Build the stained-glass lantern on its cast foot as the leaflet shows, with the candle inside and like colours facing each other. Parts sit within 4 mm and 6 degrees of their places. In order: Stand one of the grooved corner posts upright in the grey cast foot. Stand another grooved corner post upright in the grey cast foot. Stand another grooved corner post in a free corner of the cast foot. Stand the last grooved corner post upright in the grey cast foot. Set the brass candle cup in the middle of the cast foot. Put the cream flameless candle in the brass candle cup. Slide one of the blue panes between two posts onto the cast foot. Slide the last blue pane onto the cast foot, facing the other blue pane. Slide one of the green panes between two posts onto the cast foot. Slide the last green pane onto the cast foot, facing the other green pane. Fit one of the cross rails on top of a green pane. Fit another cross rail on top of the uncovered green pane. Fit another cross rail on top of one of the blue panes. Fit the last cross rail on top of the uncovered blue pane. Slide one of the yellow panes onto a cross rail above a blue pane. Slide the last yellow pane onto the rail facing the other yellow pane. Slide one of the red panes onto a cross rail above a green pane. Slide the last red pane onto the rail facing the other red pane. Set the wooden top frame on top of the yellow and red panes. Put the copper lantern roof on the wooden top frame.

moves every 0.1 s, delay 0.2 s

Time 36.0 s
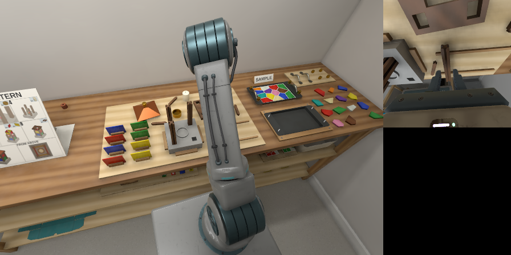C552 R531653378510588455597501523029e510545338

R501506497
R502518490e495505504
R503527486
R503528485
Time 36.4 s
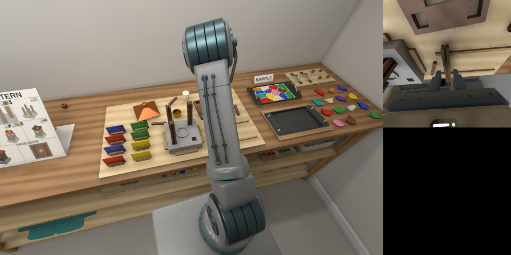C552 R532656376510588454597501523029e510546339

R503521489
R502513493
R500505497
hold
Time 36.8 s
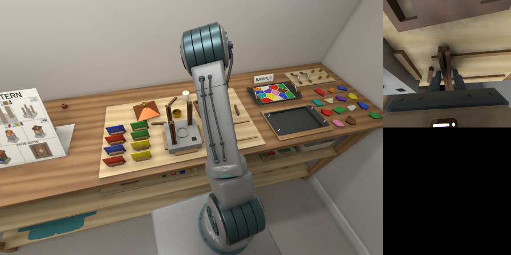C552 R533665372510588454597501523029e509549341

R500500500
R500500501500500500480
hold
R500500500
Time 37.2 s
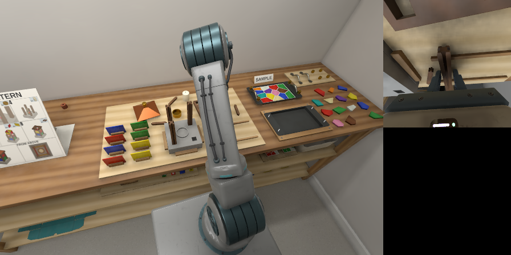C552 R533665372510588454597501523019e509549342

hold
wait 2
R499483500501499501500
R498468499503497503500
R495468498505493508500
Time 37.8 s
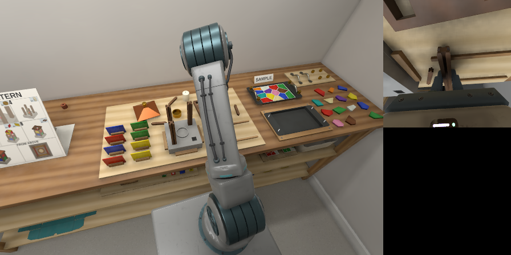C552 R532664371510589455597501523019e509548340

R492481496507490512500
R490490498508489514500
R489492497509488515500
R489492497509488515500
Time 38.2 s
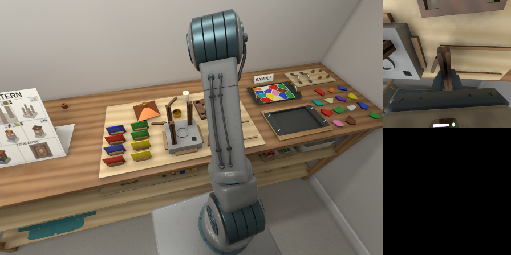C552 R529654371500594465592514537019e515538331

R489492497509488514500
R489491497509489514500
R489491496509488514500
R489491496509488515500
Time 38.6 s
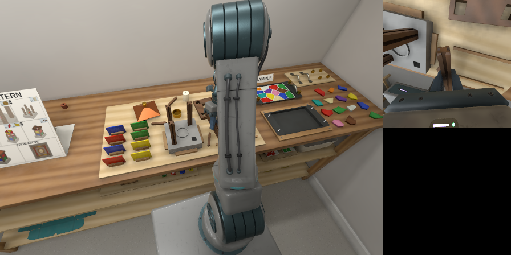C552 R525651369488596475582524552019e521532323

R489491496509488515500
R489491497509488515500
R489490496508488514500
R488490496508488514500
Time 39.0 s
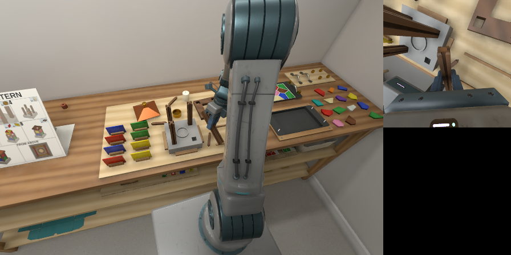C552 R521647368472595484566531568019e527529317

R488490496509488514500
R489490496509488515500
R489490495509488515500
R489490495509488515500
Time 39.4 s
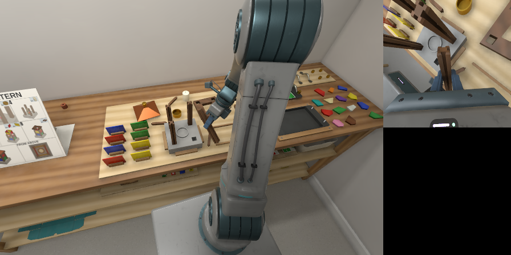C552 R516643366456589489547533582019e531527314

R489489495509488514500
R489489495509488514500
R489489495509488515500
R489489495509488515500
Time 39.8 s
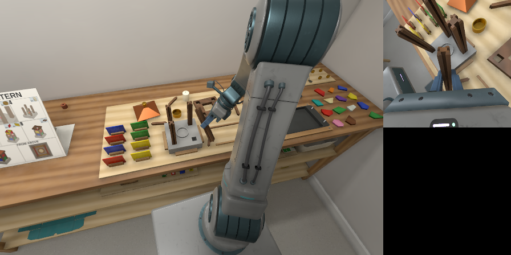C552 R511638364439579491523528593019e535526312

R490489495508489515500
R489489494508488514500
R489489494509488514500
R490489494509488514500
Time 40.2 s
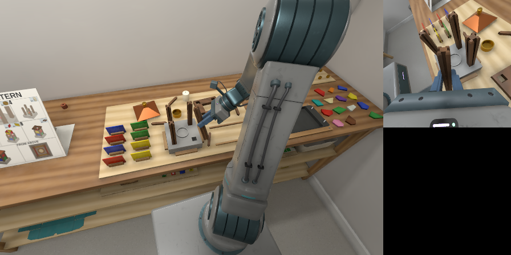C552 R508635362428568489505521598019e538527313

R490489493509488515500
R491489493509488515500
R491492494508489514500
R493504496506492510500e505510517
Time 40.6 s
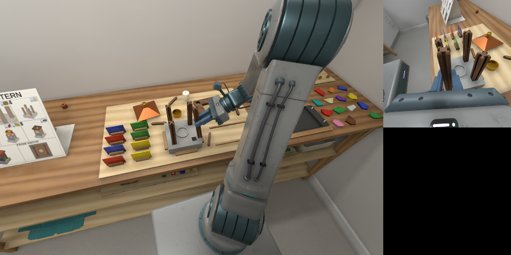C552 R504630359418554484485507599019e541529316

R496517497503495506500
R498516498
hold
hold
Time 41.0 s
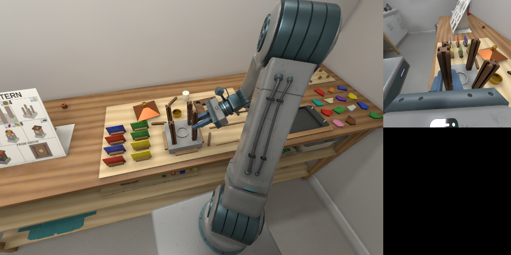C552 R502634358414546480477500597019e543533323

R500500500
hold
hold
R500503501501500500500
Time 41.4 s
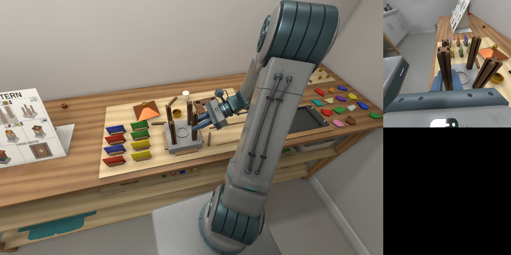C552 R502634358414547480477500597019e543533323

R500508501
R500512501
R500514500
R500515500
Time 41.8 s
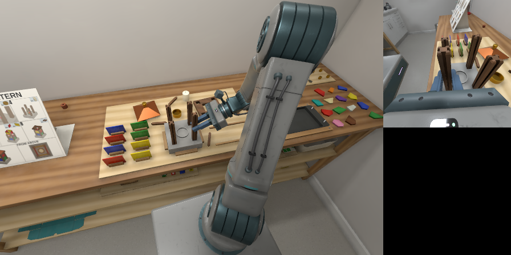C552 R502637358414547480477499597019e544534325

R500515500
R500511500
hold
hold
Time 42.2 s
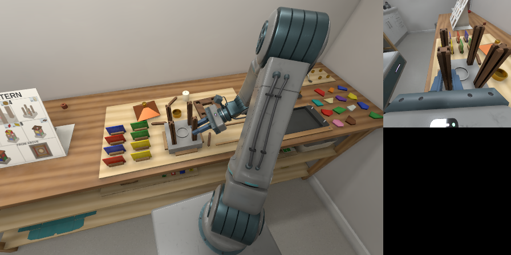C552 R502642358414547480477499597019e546538329

R500501500500500500510
hold
hold
hold
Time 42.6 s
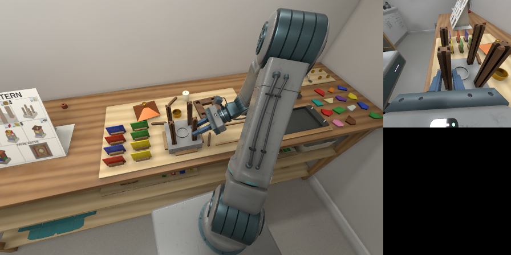C552 R502643359414547480477499597029e546538329

hold
hold
hold
hold
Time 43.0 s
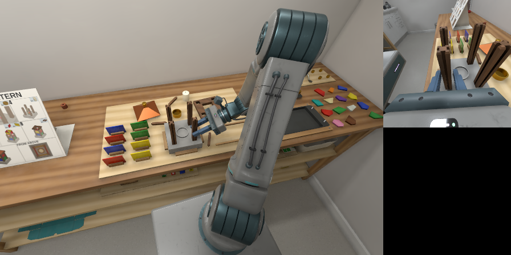C552 R502643359414547480477499597029e546538329

hold
hold
R514492503
R529484507
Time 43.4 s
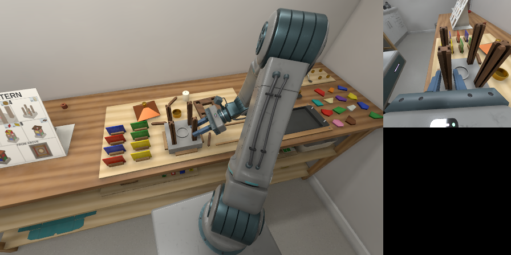C552 R502643359414547480477499597029e546538329

R543476511500500499500
R545472513500500498500
R539469519501500493500
R528468525503499489500
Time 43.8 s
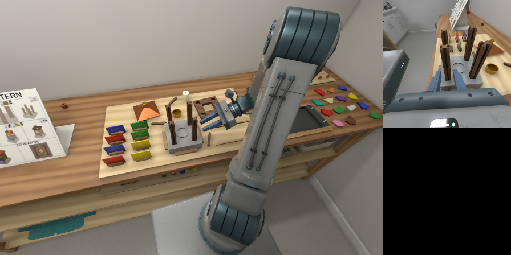C552 R516634362415548480477499597029e549535325

R508473529504499485500
R490479529504500482534
R476485527504500481500
R470488525505500480500
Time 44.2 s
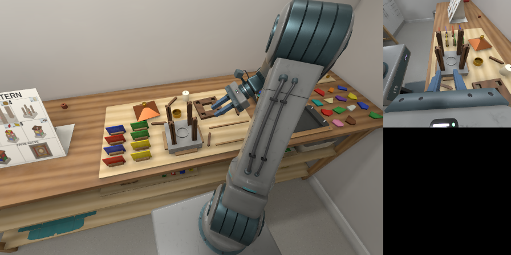C552 R521623373425564482477499597034e543531318

R467490525505500480500
R467490525505501481500
R467490525505500481500
R467490525505500481500
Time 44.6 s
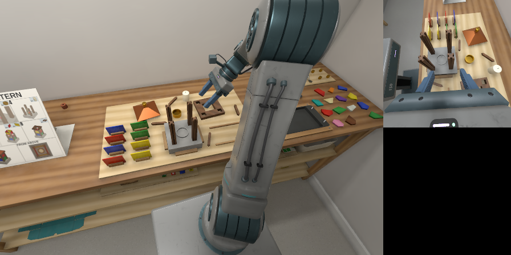C552 R509619383446583487477500597063e533527314

R467489525505500480500
R467490525505501480500
R468495525504500481500
R468502525504500481500
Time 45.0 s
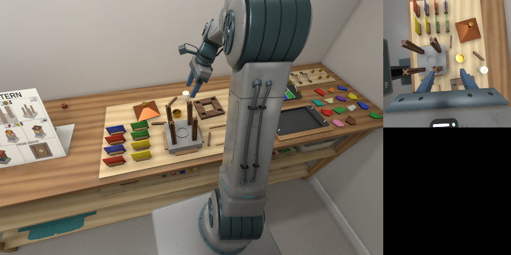C552 R496614393470595493477500597063e524528315

R471518523504500482500
R475533519504500485500
R484547513503500490500
R491554508502500494500
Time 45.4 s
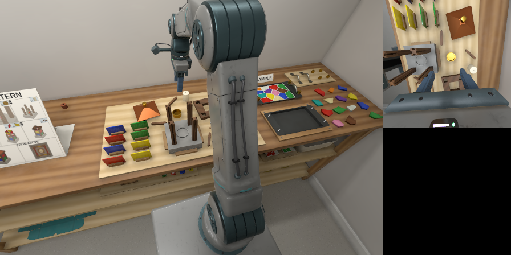C552 R484620402494600498477500597063e513533324

R497557502e485517519
R499556500
R500549500
R501538500
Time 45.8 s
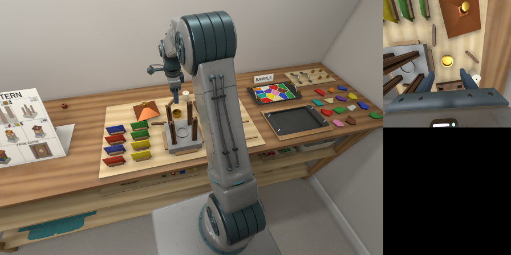C552 R481645403500600500477500597063e507540332

R501521500
hold
hold
hold
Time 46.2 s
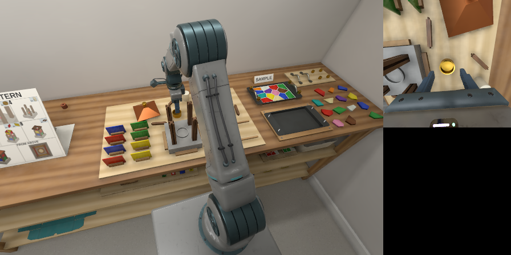C552 R481653404499600500477500597063e505544336

R500500500
R500506500
R500516500
R500525499
R500527500
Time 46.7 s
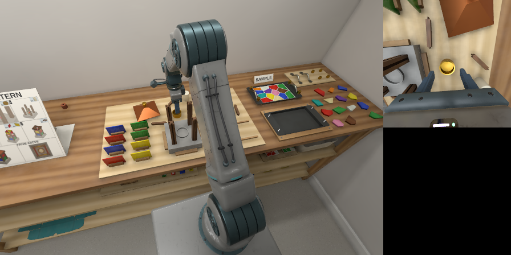C552 R481655404499600500477500597063e505545337

R500521500
R500512500
R500505500
hold
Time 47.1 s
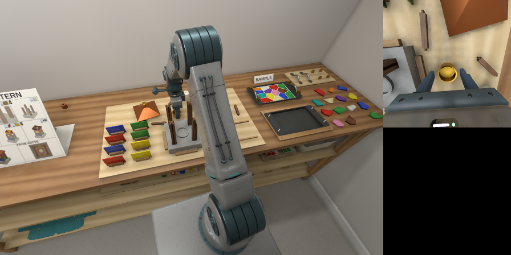C552 R481664403499600500477500597063e504549340

hold
R500500500500500500472
hold
hold
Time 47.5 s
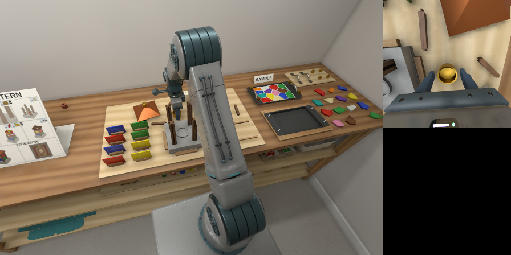C552 R481664404499600500477500597062e504549340

hold
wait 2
R501483498
R502467494
R504455484
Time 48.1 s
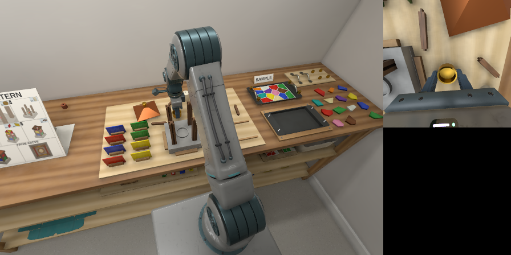C552 R481663403500600500477500597047e504548339

R507457471
R509462460
R511469452
R511476448
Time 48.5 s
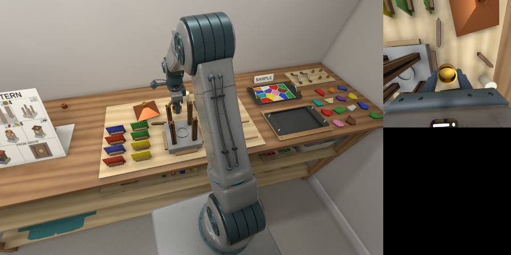C552 R484645391499600500477499597047e509536326

R511482448
R511500453
R510519461
R506531476
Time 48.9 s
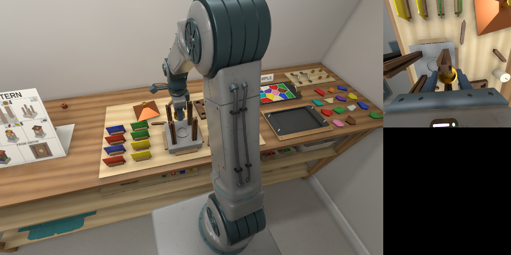C552 R488640374499600501477499597047e514526310

R502530489
R500519497
hold
R500500500
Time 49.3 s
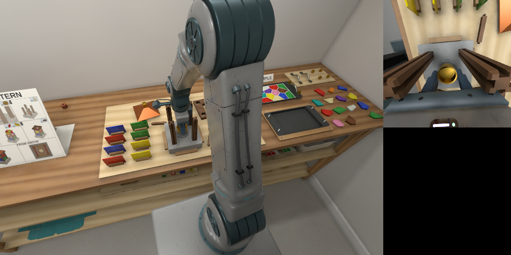C552 R490651367500600500477500597047e513527312

hold
hold
R500503500
R501507500
R501510500
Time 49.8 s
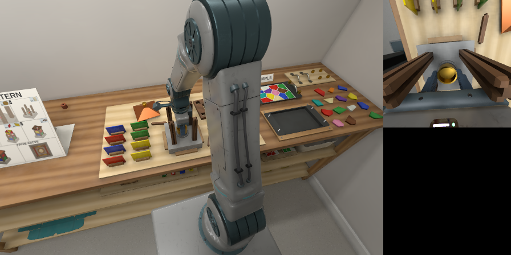C552 R490651367500600500477500597047e513528312

R500510500
R500507500
hold
hold
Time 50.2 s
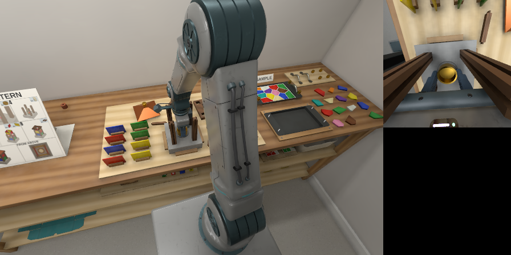C552 R490655367500600500477500597047e512529315

R500501500500500500517
hold
hold
hold
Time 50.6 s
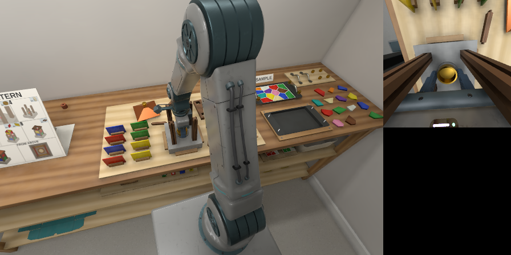C552 R490655367500600500477500597064e512529315

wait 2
R500482500
R500464500
R500448500
R500444500
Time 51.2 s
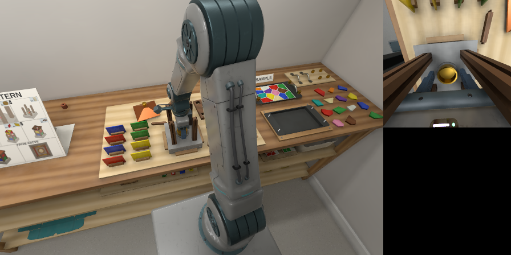C552 R490648367499600500477500597064e514527310

R500441505
R501443510
R501452523
R502465538
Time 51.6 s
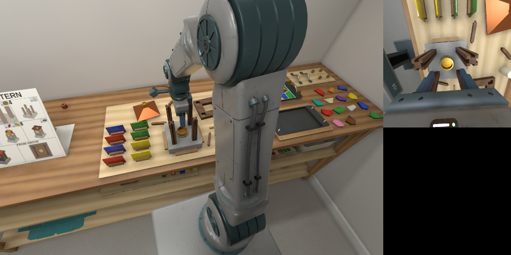C552 R490628368499600500477499597064e519522298

R502485550e488511533
R503503557500501500492
R502516557
R503522557500500500500
